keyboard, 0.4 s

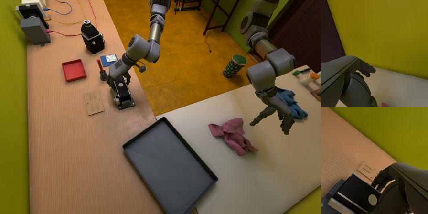R -136 600 450, 0 100 0, -92 0 -39, 52, tips 15 12 124, 23 79 125, 5 79 125, -12 43 56, -28 40 51. L 491 485 206, 4 87 -50, -94 20 27, 96, tips 15 12 123, 26 -105 124, 5 -106 125, -16 -106 122, -40 -102 103. Base. Camera 694, 10 87 48, 99 -11 0

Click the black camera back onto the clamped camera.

R> f10 i1 l2 x15
